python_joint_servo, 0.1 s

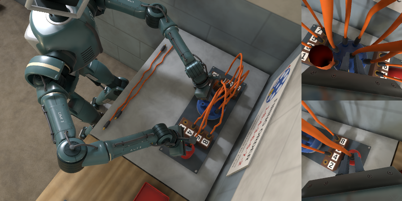R joints 107 55 -120 94 81 -42 30, 601 -294 123, 56 15 -81, 25 -97 0, 16. L joints 87 -4 -90 47 62 -62 48, 679 -58 123, 57 -11 -81, -19 -98 0, 15. Torso joints 329. Base. Camera 481 -600 1139, -6 42 -90, 98 21 3
right.servo_j([1.876, 0.967, -2.091, 1.643, 1.421, -0.728, 0.531])
right.gripper.move(0.016)
left.servo_j([1.513, -0.073, -1.577, 0.826, 1.083, -1.077, 0.833])
left.gripper.move(0.015)
torso.move(0.329)
base.move(0.000, 0.000, 0.000)

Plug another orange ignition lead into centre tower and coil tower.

right.servo_j([1.876, 0.964, -2.090, 1.639, 1.426, -0.730, 0.528])
right.gripper.move(0.029)
left.servo_j([1.512, -0.068, -1.576, 0.832, 1.079, -1.071, 0.838])
left.gripper.move(0.030)
